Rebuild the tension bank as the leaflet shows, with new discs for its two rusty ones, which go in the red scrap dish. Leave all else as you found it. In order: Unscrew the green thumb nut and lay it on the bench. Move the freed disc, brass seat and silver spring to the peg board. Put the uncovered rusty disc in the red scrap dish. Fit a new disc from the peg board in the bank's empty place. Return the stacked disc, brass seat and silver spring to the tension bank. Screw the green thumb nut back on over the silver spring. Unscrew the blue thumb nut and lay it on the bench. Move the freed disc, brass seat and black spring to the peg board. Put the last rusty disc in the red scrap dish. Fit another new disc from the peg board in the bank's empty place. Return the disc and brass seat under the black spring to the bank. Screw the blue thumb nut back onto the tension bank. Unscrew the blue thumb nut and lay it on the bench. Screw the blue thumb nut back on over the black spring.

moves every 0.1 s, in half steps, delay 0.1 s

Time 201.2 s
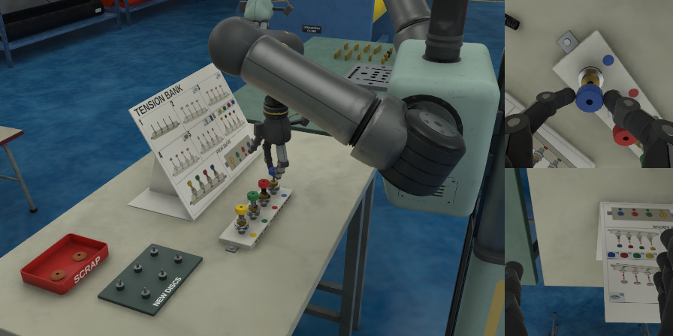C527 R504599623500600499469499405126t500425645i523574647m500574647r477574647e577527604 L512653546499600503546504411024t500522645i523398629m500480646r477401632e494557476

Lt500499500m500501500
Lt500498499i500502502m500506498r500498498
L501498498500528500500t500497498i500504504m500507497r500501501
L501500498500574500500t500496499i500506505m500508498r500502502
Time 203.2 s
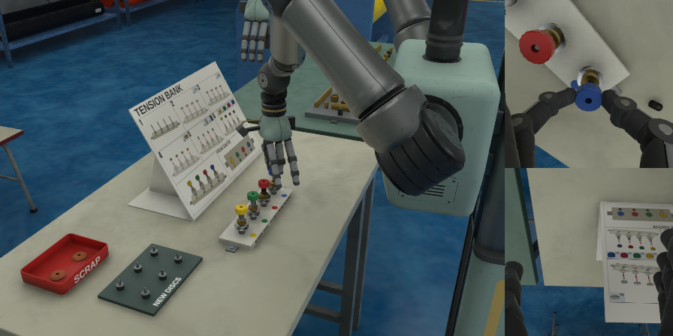C527 R504599623499600499469499405126t500425645i523574647m500574647r477574647e577527604 L512653546501600496476504597021t500520645i523411640m500481647r477413641e516536484

L503498497500612500500e500502500
L503498497500610500500e498502499
L503498497500612500500e500498500
L503498497500612500500e501498498
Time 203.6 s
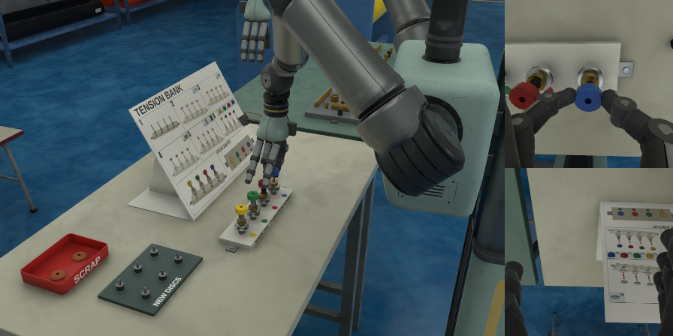C527 R504599623500600499469499405126t500425645i523574647m500574647r477574647e577527604 L512653546497600497566504575021t500520645i523411640m500481647r477413641e516536484

L502500496500610500500e501496498
L502498496500612500500e502496496
L501498498500608500500t500498499i500496497m500506498
L501498498500584500500t500499500i500499499m500502500e499500497
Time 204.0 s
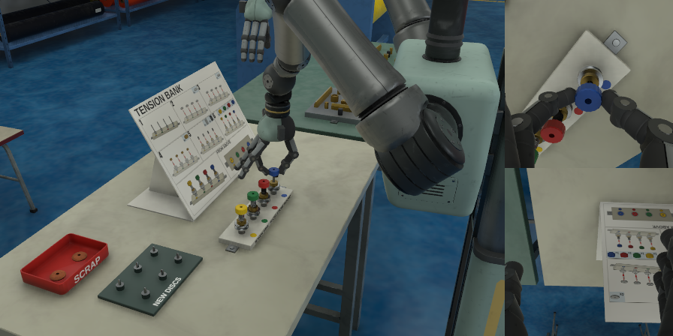C527 R504599623499600499469499405126t500425645i523574647m500574647r477574647e577527604 L512653546496600500600504500021t500520645i523411640m500481647r477413641e518534483

L502498496500548500500t500501500i500499500m500499500
L502500496501480498500
L501500498500420500500t500501500m500499500
L503498499500390500500t500501500i500499500m500499500
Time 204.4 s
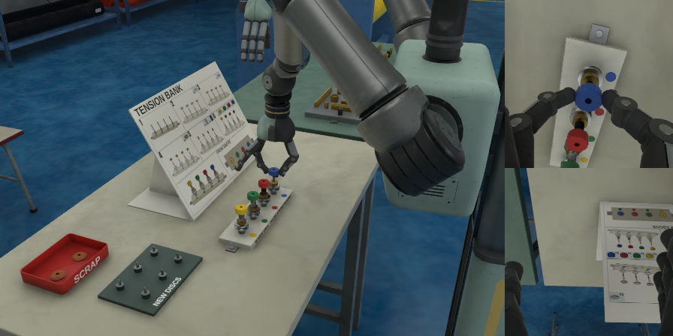C527 R504598623499600499469499405126t500425645i523574647m500574647r477574647e577527604 L512653546497600501599503488023t500521645i523412640m500480647r477413641e514536482

L501498498500388500500t500503500i500501501m500497500
L501498498500388500500t500504500i500501501m500495500
L501498498500386500500i500498498m500496500r500497498
L501500498500388500500i500493495m500498500r500491494
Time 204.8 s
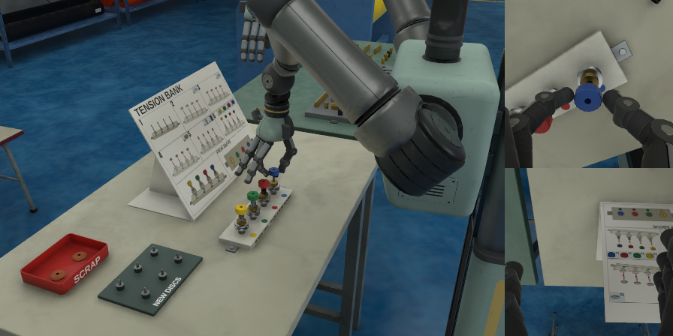C527 R504599623499600499469499405126t500425645i523574647m500574647r477574647e577527604 L512653546497600498581503559029t500523645i523412641m500477647r477413641e509541482

L503500497499388502500i500494496r500488492
L501498498501388503500t500501500i500489492r500489492
L501498498502388501500i500494495r500493494
L502498496500388500500i500496496m500501500
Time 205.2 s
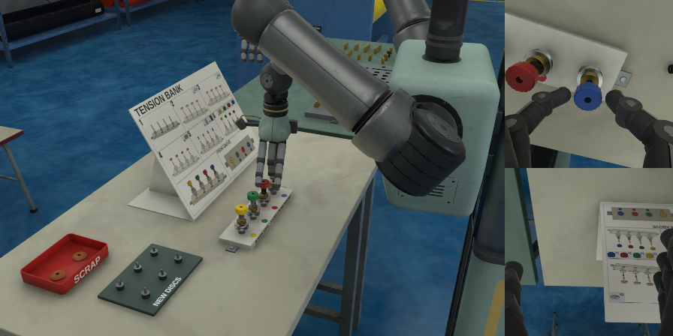C527 R504599623499600499469499405126t500425645i523574647m500574647r477574647e577527604 L512653546500600497497503600033t500526645i523405635m500475647r477401632e501550481

L502498496500388500500i500496497r500497498e480528496
L501500498500388500500r500497498e486520496
L501500498500390500500r500497497
L503498497500388500500i500496497
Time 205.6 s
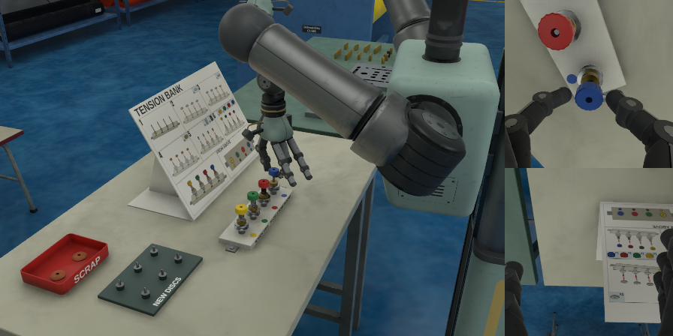C527 R504599623499600499469499405126t500425645i523574647m500574647r477574647e577527604 L512653546503600497423504563032t500526645i523403634m500476647r477398630e497556479

L502498496500388500500i500496496r500498498e484520491
L500500496500390500500i500496496e494504493
L502498496500388500500i500497497e496500494
L503498497500388500500
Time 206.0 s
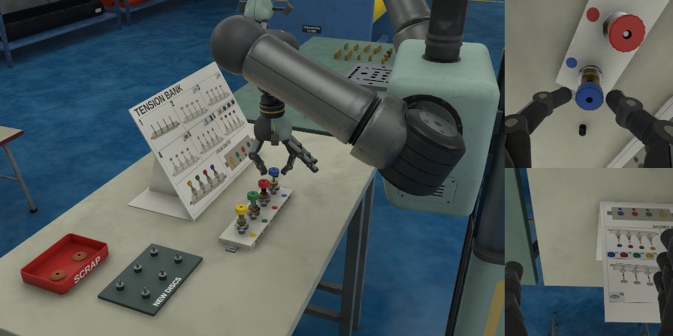C527 R504599623500600499469499405126t500425645i523574647m500574647r477574647e577527604 L512654546504600500401504483032t500526645i523399630m500476647r477399631e494558477

L503498499500388500500e495506496
L501500498500388500500e499502497
L502498496502388501500e501496498
L502498496502390501500e498502499
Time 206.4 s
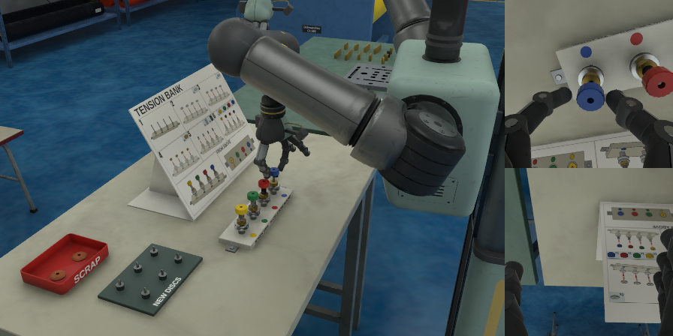C527 R504599623500600499469499405126t500425645i523574647m500574647r477574647e577527604 L512654546502600503449504414032t500526645i523398629m500476647r477399630e493559476

L502498496500390500500t500498500m500503500r500499499e505494504
L502498496500386500500t500494500m500506500e502502505
L501498498500396500500
L503500499500436500500t500494500m500506500r500498498
